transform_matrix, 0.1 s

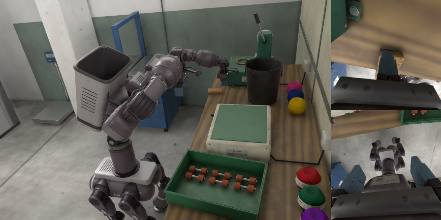R 525 -58 400, 0 0 -100, 0 -100 0, 94. L 630 674 63, 1 0 -100, 11 -99 0, 0. Camera 911 -1259 1031, -33 80 -51, 94 30 -14
right matrix: 1.000 0.000 0.003 0.525 0.000 -1.000 0.000 -0.058 0.003 0.000 -1.000 0.400; gripper: 0.094
left matrix: 0.994 0.110 0.006 0.630 0.110 -0.994 -0.002 0.674 0.006 0.003 -1.000 0.063; gripper: 0.000

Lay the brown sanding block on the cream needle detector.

right matrix: 1.000 0.000 -0.001 0.527 0.000 -1.000 0.000 -0.058 -0.001 0.000 -1.000 0.397
left matrix: 0.994 0.110 0.002 0.631 0.110 -0.994 -0.002 0.674 0.002 0.002 -1.000 0.058
